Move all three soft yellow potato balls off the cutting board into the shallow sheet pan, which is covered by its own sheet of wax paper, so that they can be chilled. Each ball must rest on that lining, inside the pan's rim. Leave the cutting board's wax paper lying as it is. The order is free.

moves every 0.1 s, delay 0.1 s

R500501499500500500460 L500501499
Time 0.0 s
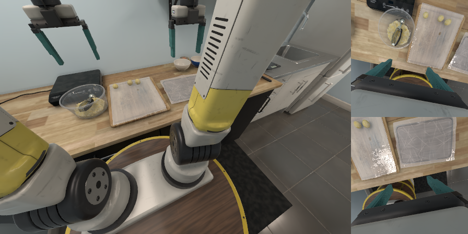C547 R513546385500600500591500541110e530479298 L412544363500600500591500541110e427480276

R494503501500500500460 L497501497
R484507504500499500460 L492501495
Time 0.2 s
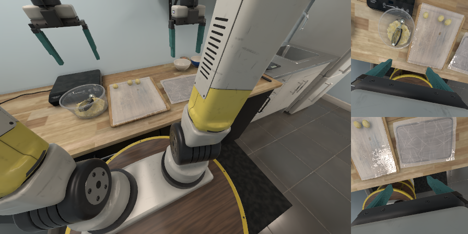C547 R513546385500600500591500541110e530479298 L412544363500600500591500541110e427480276

R473512508501499500500 L486500492
R466516512501498501500 L482501491
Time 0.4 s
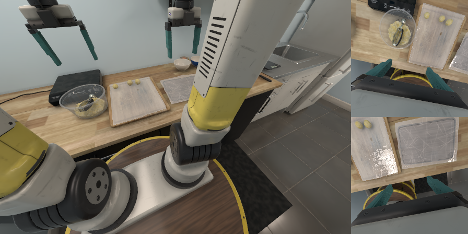C547 R508548387500600500591500541110e529479300 L409544362500600500591500541110e426480275

R460518514501497501500 L484501491
R455520515502497501500 L489500493
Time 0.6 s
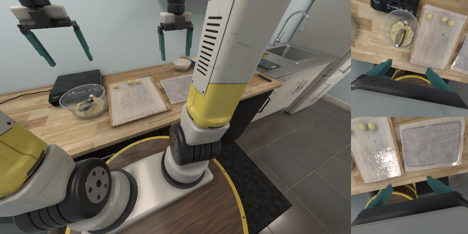C547 R500551390500600500590500543109e528479304 L405544360500600500591500541110e426480274

R454521516502497501460 L493500495
R454521516502497502474
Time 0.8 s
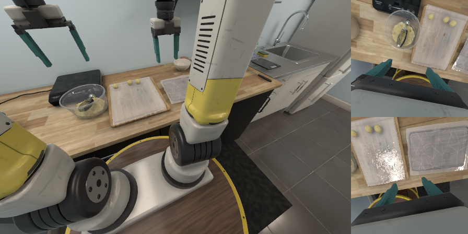C547 R490556394500600501589500545067e525479310 L403544359500600500591500541110e426480274

R453521517502496502500
R453521516502496502500 L501501499
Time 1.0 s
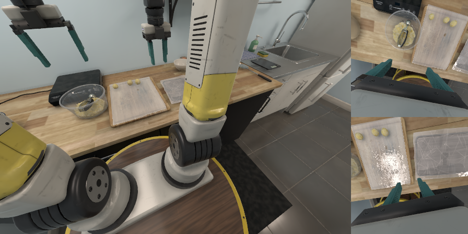C547 R480560398498600502588500547052e522480317 L403544359500600500591500541110e426480273

R453521516503496502500
R454522517503496502500
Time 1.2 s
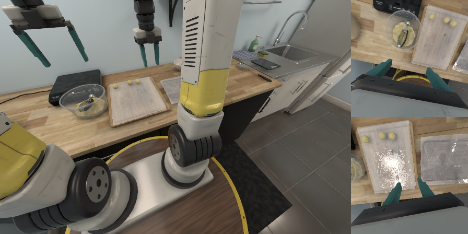C547 R469565401497600503586501550052e518482324 L403544359500600500591500541110e426480273

R453522517502495502500
R453522516502495501500
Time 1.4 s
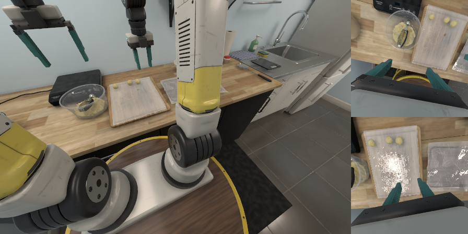C547 R458570405496600505585501553052e513485330 L403544359500600500591500541110e426480273

R454522516503496501500
R454522517503496502500
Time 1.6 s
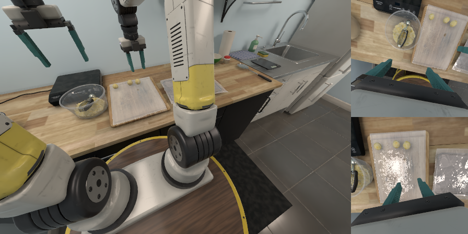C547 R448575409496600506583500556052e507488337 L403544359500600500591500541110e426480273

R454522517502496502500
R454522516502496502500
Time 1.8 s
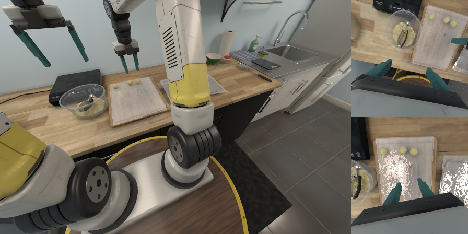C547 R437580413494600507581500559052e501492343 L403544359500600500591500541110e426480273

R455523516502496502500
R455523517502496501500
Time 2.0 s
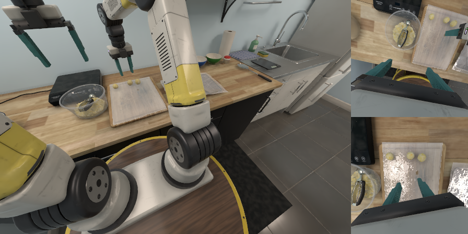C547 R427585417493599508579501561052e494497349 L403544359500600500591500541110e426480273

R455524517503497501500
R456524516502497502500
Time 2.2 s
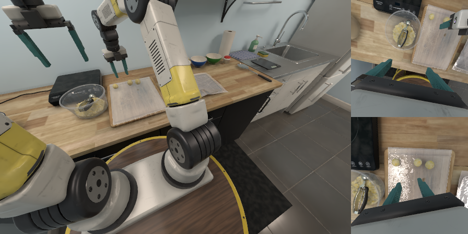C547 R416590421493599508577500564052e486504354 L403544359500600500591500541110e426480273

R461522514
R468521512502498501500
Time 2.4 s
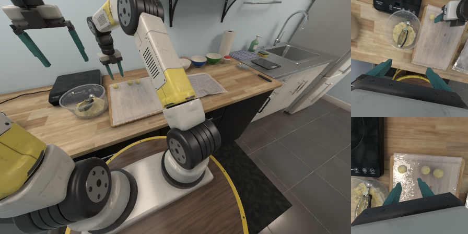C547 R407595424492599509576501565052e478512358 L403544358500600500591500541110e426480273

R477517509
R485513506
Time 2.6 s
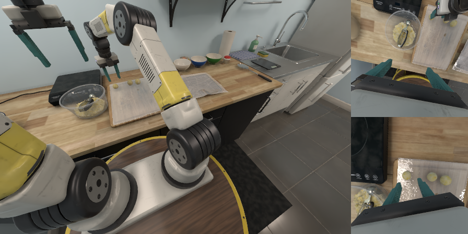C547 R400600427491599510575500566052e472519360 L403544358500600500591500541110e426480273

R491508503
hold
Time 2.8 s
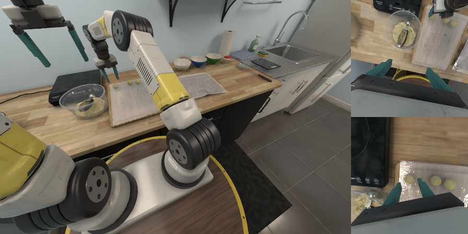C547 R397602428491599510575500566052e468523362 L403544358500600500591500541110e426480273

hold
hold
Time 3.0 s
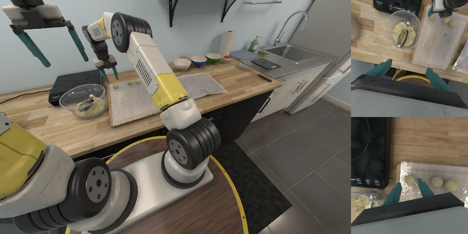C547 R396602428491599510575500566052e467525362 L403544358500600500591500541110e426480273

hold
R502501499
L502501498
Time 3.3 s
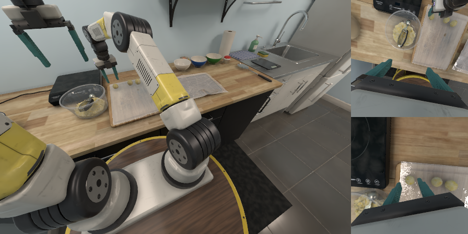C547 R396602428491599510575500566052e467524362 L403544358500600500591500541110e426480273

R502501499
hold
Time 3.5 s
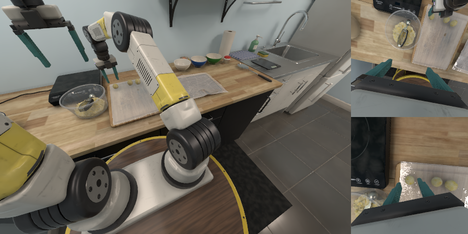C547 R396602428491599510575500566052e467524362 L403544358500600500591500541110e426480273

hold
R501502499500500500497
R501509499
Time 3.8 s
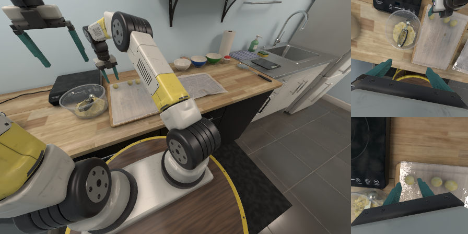C547 R397603428491599510575500566052e467524362 L403544358500600500591500541110e426480273

R501518499
R501524500
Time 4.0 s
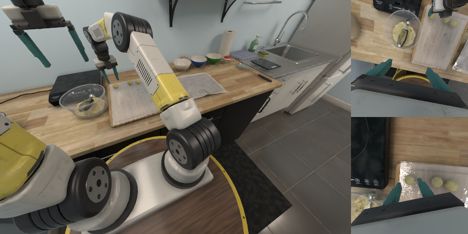C547 R396604428491599510575500566052e467525362 L403544358500600500591500541110e426480273

R500525501500500500497
R500520501
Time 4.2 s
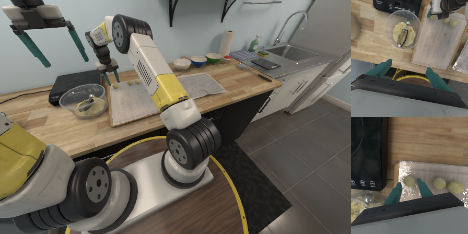C547 R396609429491599510575500566049e467526363 L403544358500600500591500541110e426480273

R501514500500500500497
R501507499
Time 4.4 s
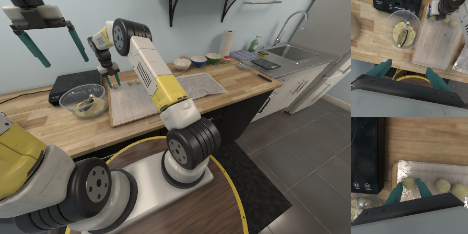C547 R396614429491599510575500566046e466528364 L403544358500600500591500541110e426480273

hold
R501500499
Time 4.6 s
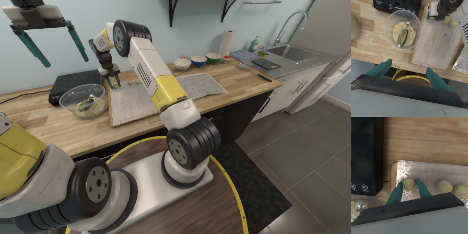C547 R396616429491599510575500566043e466529364 L403544358500600500591500541110e426480273

hold
R501500499500500500497
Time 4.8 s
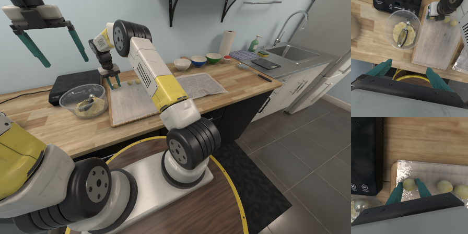C547 R396616429491599510575500566043e466529364 L403544358500600500591500541110e426480273

R501500499500500500496
hold
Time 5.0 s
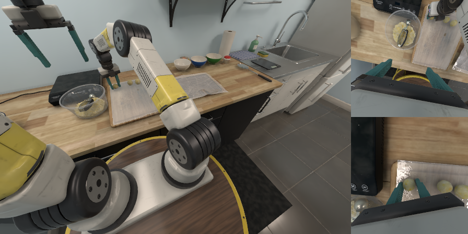C547 R396616429491599510575500566039e466529364 L403544358500600500591500541110e426480273

R501500499501500501497
hold
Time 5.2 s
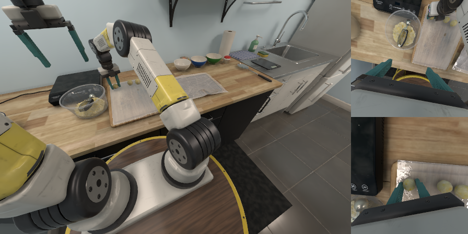C547 R396616429491599510575500566036e466529364 L403544358500600500591500541110e426480273

R502500499500500500497
hold
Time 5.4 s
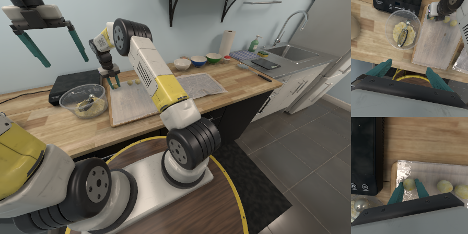C547 R396616429491599511575500566033e466528364 L403544358500600500591500541110e426480273

hold
R501501499500500500497
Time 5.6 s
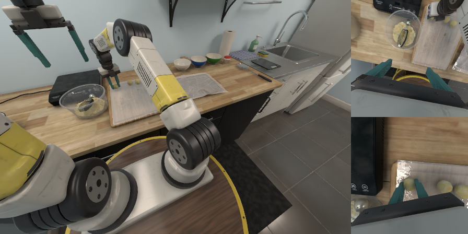C547 R396616429491599510575500566033e466528364 L403544358500600500591500541110e426480273

hold
hold
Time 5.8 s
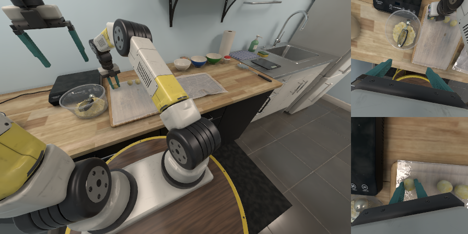C547 R396616429491599510575500566031e466528364 L403544358500600500591500541110e426480273

hold
R501492499
R502482498
R502476497
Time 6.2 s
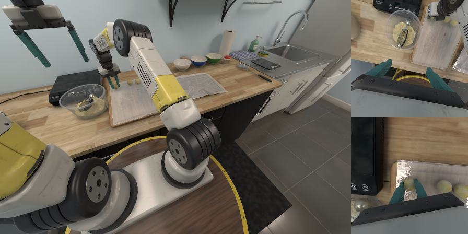C547 R396615429491599510575500566031e466528364 L403544358500600500591500541110e426480273

R502476498
R502486498
